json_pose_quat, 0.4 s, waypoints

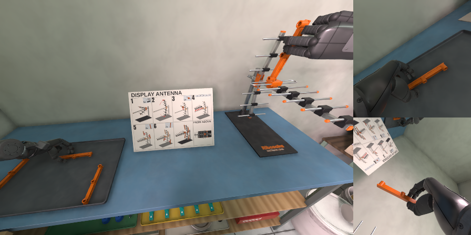R 557 -227 479, 97 23 0, -23 97 1, 8, tips 15 35 124, 23 58 125, 6 59 125, -10 43 56, -22 41 51. L 450 607 21, 10 -12 -99, -97 -25 -7, 35, tips 14 -21 124, 24 -71 126, 7 -72 125, -10 -40 65, -22 -40 59. Base. Head 9 29. Camera 143 15 517, 80 13 -58, 15 -99 -2
{"right": {"position": [0.557, -0.227, 0.479], "rotation": [0.702, -0.078, 0.703, 0.083], "gripper": 0.008, "thumb": [0.015, 0.035, 0.124], "index": [0.023, 0.058, 0.125], "middle": [0.006, 0.059, 0.125], "ring": [-0.010, 0.043, 0.056], "little": [-0.022, 0.041, 0.051]}, "left": {"position": [0.450, 0.607, 0.021], "rotation": [0.017, 0.787, -0.611, 0.079], "gripper": 0.035, "thumb": [0.014, -0.021, 0.124], "index": [0.024, -0.071, 0.126], "middle": [0.007, -0.072, 0.125], "ring": [-0.010, -0.040, 0.065], "little": [-0.022, -0.040, 0.059]}, "base": [0.000, 0.000, 0.000], "head": [0.151, 0.500]}

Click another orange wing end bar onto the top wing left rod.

{"right": {"position": [0.557, -0.226, 0.480], "gripper": 0.000, "thumb": [0.016, 0.049, 0.119], "index": [0.023, 0.051, 0.123], "middle": [0.005, 0.052, 0.122], "ring": [-0.011, 0.042, 0.056]}, "left": {"position": [0.456, 0.610, 0.024], "rotation": [0.010, 0.777, -0.610, 0.154], "thumb": [0.015, -0.021, 0.124], "index": [0.024, -0.071, 0.125]}, "head": [0.149, 0.498]}
